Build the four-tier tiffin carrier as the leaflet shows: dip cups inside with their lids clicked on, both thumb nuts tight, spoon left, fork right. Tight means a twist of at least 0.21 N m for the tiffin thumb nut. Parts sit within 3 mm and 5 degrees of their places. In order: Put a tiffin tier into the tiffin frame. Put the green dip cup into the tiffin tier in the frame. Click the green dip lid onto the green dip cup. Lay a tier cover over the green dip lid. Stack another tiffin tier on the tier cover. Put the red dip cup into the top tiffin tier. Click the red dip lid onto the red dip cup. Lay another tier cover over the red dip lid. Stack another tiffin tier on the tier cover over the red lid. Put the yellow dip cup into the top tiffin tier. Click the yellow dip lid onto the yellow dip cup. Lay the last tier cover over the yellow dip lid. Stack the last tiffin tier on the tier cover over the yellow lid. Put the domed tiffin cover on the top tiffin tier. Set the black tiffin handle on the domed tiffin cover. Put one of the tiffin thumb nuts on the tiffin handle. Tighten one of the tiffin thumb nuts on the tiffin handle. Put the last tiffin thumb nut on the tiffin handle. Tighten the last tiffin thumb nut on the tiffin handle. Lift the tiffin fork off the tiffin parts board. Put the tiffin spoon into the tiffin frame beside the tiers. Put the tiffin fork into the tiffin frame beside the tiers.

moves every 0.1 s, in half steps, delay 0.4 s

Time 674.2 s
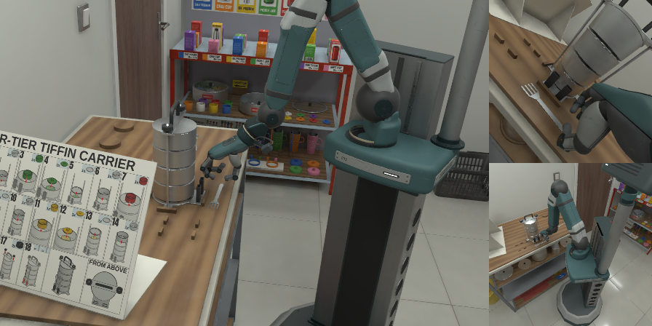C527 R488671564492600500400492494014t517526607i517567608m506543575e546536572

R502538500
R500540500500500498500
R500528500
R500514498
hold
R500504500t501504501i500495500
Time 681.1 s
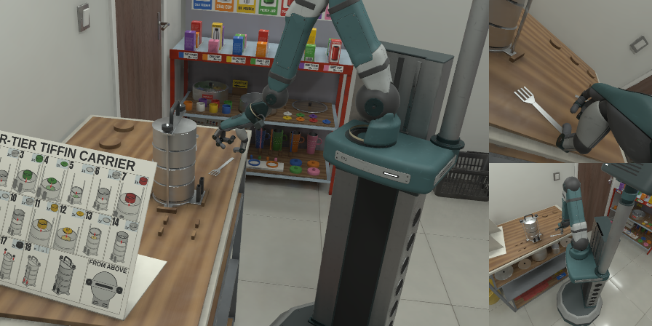C527 R494669608494600503407494537014t517526607i517567608m507544574e552535589

R494490490521454470500
R494492489522444464500
R494492489523436460500
R495492487521432459500
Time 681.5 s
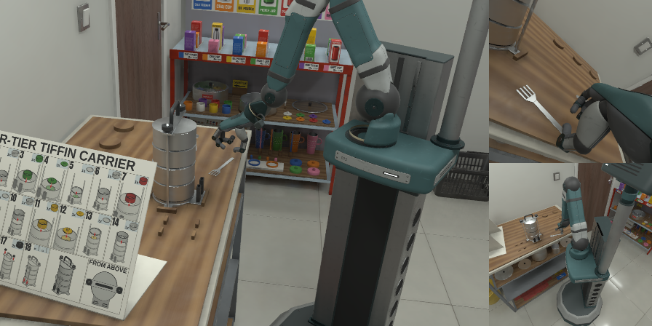C527 R493668608499600505405497531014t517526606i517567608m507544574e552535589

R495494487519432461500
R497496487516430463500
R497498487512430464500
R499498487510430465500
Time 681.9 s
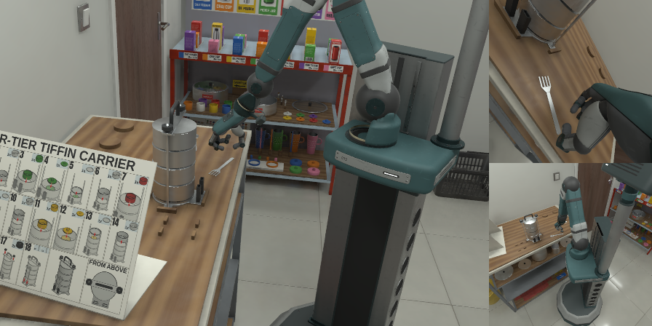C527 R493666607519594528404524486014t517526606i517567608m507544574e553533586

R499498487507430467500
R500498490503430468500
R500500490500430469500
R500502492497430469500
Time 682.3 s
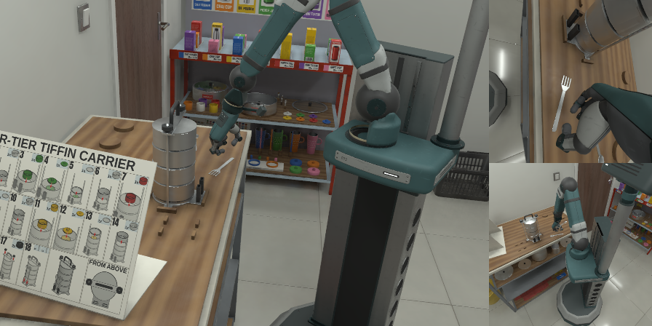C527 R493665605523585548431549447014t517526606i517567608m507544574e549535585

R500504492493430468500
R500504492490430469500
R500504492486428468500
R500504492482428470500
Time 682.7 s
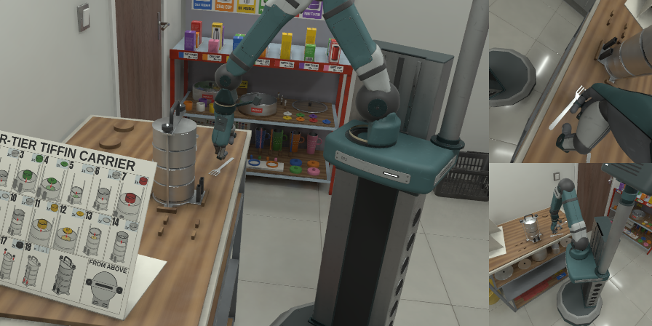C527 R493665604516580558471560425014t517526606i517567608m507544574e545537584

R499504494478430469500
R497506493474432470500
R495508493468432469500
R493512492464434468500
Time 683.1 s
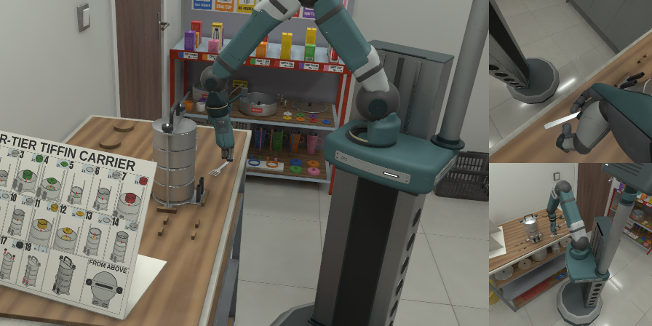C527 R492666602503584555532551420014t517526606i517567608m507544574e537543584

R491514492460438469500
R491514492459442473500
R491512492462454477500
R493510492471468484500
